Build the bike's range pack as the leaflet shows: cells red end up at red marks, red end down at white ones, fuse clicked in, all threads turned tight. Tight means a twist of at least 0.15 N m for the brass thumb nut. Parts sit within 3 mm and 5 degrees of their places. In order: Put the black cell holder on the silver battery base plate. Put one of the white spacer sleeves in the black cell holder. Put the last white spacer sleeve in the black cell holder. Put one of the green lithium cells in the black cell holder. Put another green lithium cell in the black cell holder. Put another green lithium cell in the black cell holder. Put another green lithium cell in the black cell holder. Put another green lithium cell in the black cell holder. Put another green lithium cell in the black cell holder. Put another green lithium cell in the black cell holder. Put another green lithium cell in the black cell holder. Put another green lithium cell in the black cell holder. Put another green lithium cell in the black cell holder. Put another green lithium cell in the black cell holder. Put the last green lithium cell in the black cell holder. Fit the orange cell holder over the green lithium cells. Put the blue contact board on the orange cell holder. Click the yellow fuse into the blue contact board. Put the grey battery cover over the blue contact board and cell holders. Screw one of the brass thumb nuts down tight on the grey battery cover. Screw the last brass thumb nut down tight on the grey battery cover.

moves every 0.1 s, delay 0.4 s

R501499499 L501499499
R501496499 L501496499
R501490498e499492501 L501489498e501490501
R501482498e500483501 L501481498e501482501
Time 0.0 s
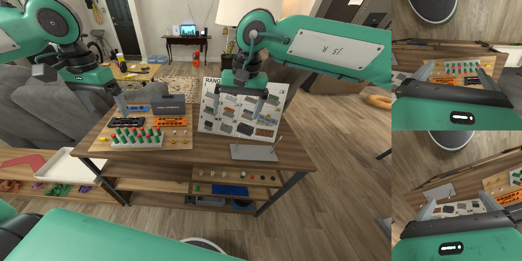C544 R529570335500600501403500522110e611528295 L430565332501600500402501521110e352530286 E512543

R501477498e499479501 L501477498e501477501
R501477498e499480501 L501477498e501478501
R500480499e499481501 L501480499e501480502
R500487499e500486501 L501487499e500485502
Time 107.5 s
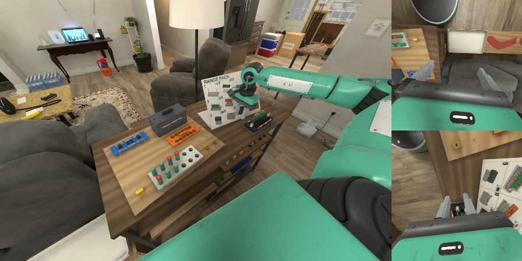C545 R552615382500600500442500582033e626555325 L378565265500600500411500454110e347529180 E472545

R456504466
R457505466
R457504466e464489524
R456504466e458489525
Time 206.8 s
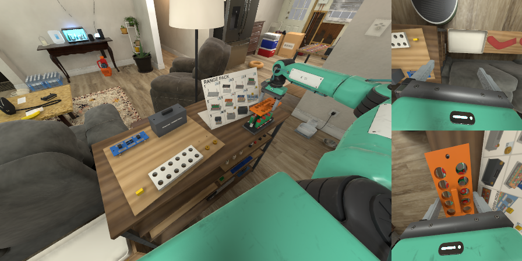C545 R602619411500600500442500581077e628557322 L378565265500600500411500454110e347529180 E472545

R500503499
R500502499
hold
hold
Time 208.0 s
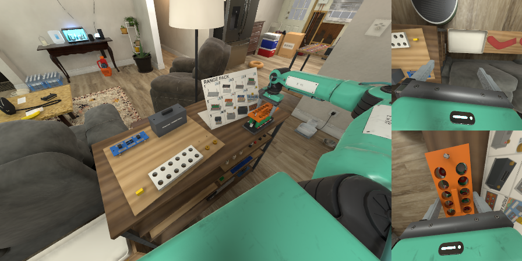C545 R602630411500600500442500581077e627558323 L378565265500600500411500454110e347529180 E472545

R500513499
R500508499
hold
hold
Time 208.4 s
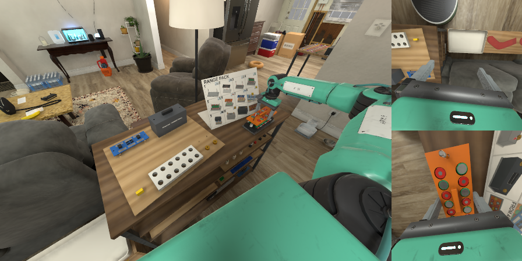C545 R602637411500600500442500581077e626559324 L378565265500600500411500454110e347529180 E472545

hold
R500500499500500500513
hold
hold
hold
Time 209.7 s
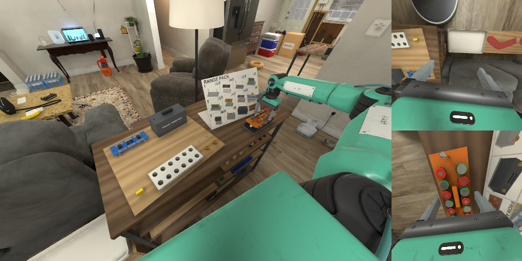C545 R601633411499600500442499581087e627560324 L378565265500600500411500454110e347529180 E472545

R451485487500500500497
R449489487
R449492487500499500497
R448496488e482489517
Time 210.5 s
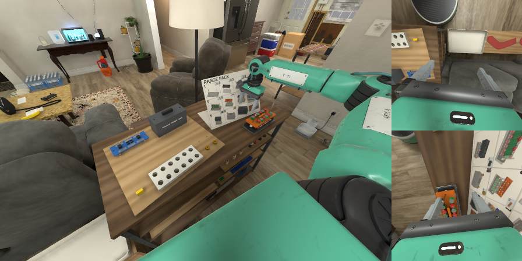C545 R566614404501600500440500580075e622554328 L378565265500600500411500454110e347529180 E472545

R449503487499499500497
R448502488e468490520
R448502488501499501497
R448502487
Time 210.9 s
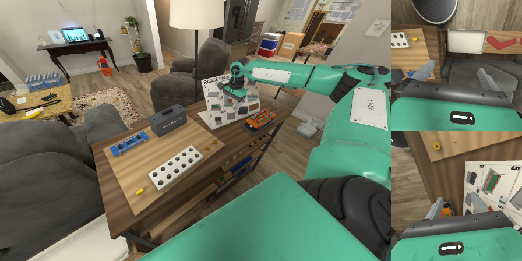C545 R543614399500600500440500580069e614550336 L378565265500600500411500454110e347529180 E472545

R449504487
R450503488
R449503488500499500495e458495516
R449502488e456494514
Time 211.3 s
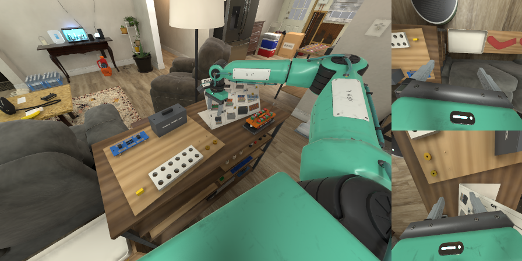C545 R523615395500600500439500579063e600546345 L378565265500600500411500454110e348529179 E472545

R448502487500499500497e453497513
R449503487e453501511
R449503488500500501497e454500508
R449503488
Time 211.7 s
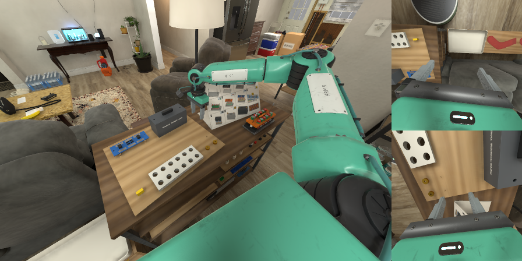C545 R497618389500600500438500578058e584545352 L378565265500600500411500454110e348529179 E472545

R449503488500499501497
R450503488
R450503488501499500497
R449503488
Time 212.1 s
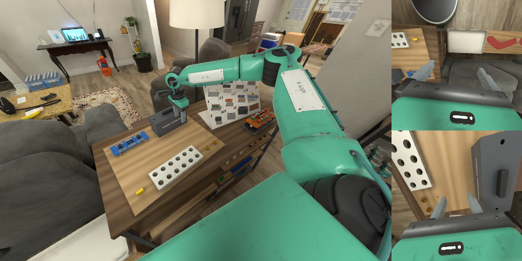C545 R475619384500600500438500578052e564543357 L378565265500600500411500454110e348529179 E472545

R449502488500499501497
R450503488e450506490
R450503488501499501497e448507487
R449503488
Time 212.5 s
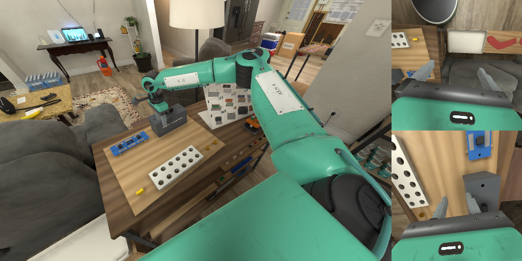C545 R452621379501600500436500577046e543545358 L378565265500600500411501454110e348529179 E472545

R450505488500500500497
R453509489500499500500
R459513491
R473517494
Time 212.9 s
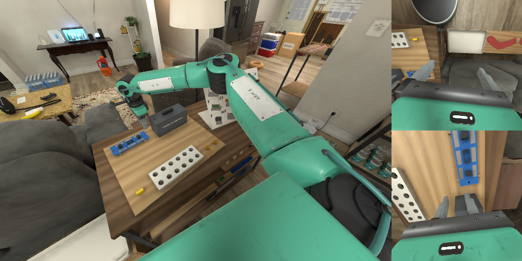C545 R429622375500600500436500577040e520548354 L378565265500600500411501454110e348529179 E472545

R488518497
R497511499
hold
hold
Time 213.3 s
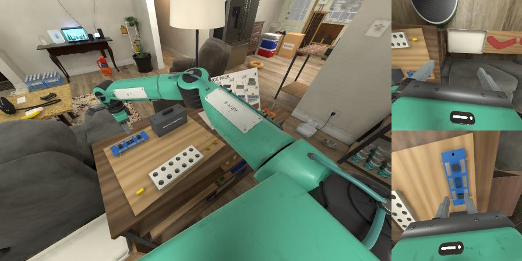C545 R409627370501600500435501576037e499555345 L378565265501600500411501454110e349529180 E472545

R502499500
R502499500
hold
R503499500
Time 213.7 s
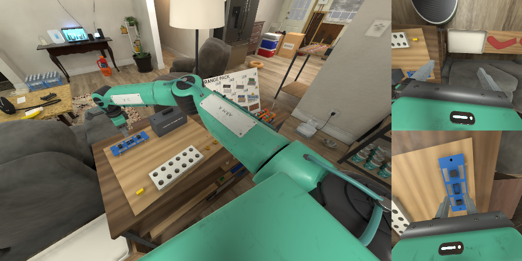C545 R407632370500600500435500576037e494559342 L378565265500600500411501454110e348529180 E472545

R504499501
R504499501
hold
hold
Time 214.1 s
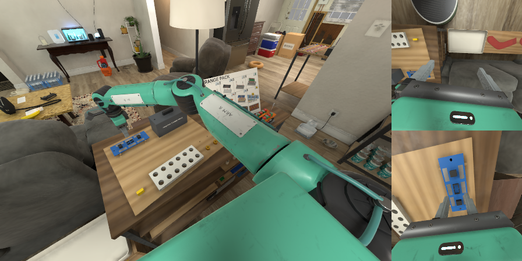C545 R407632370500600500435500576037e494559342 L378565265501600500411501454110e348529180 E472545

R502511499
R502523499
R502528499
R501526499501500501500
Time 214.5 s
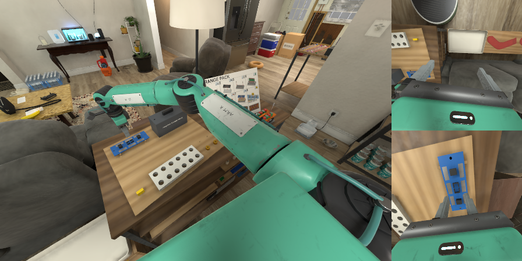C545 R408632371500600500435500576037e495559343 L378565265501600500411501454110e348529180 E472545

R501522499
R502516499
R502509499
hold
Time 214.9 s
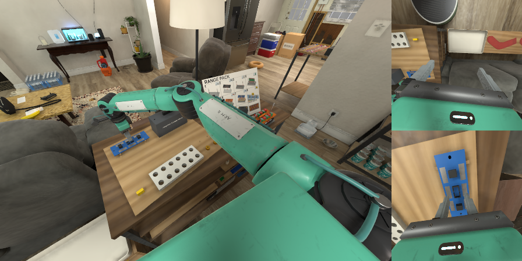C545 R408642371500600500435500576037e494564342 L378565265501600500411501454110e348529180 E472545

hold
R501498500500500500472
hold
R502499499
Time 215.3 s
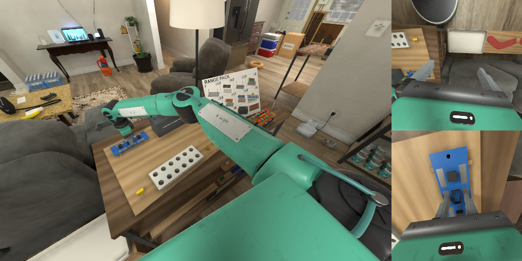C545 R408648370500600501435499576037e494569342 L378565265501600500411501454110e348529180 E472545

hold
hold
hold
R501487499
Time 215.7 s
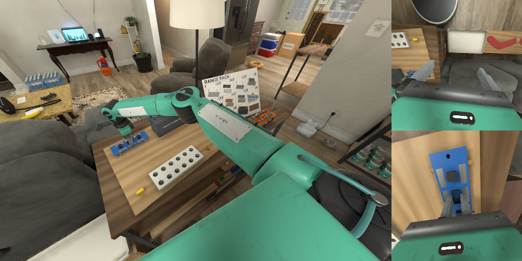C545 R408648371500600501435499576019e493569341 L378565265501600500411501454110e348529180 E472545

R502473500
R505459500
R510452501
R519450503500501500500e518467510
R528454505
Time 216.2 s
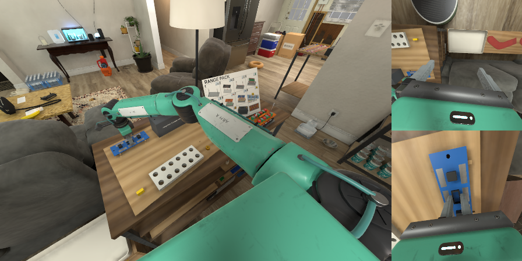C545 R408646370500600501435499576019e494568342 L378565265501600500411501454110e348529180 E472545

R537460507
R544467509499501500500
R549473510
R552478511
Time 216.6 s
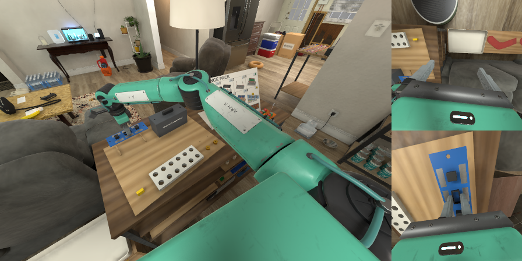C545 R412627371500600501435499576019e500555346 L378565265501600500411501454110e348529180 E472545

R553482511499501499500
R554486511
R555491511
R555495511e548494503
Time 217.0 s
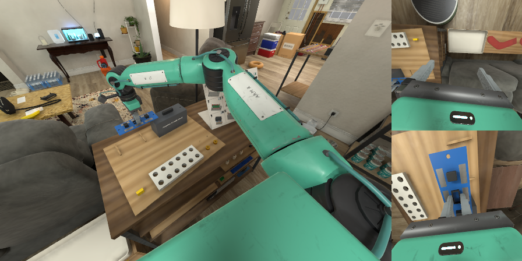C545 R429612375499600501436499577019e519543353 L378565265501600500411501454110e348529179 E472545

R556497512500501500500
R556498511
R555498511
R555498512
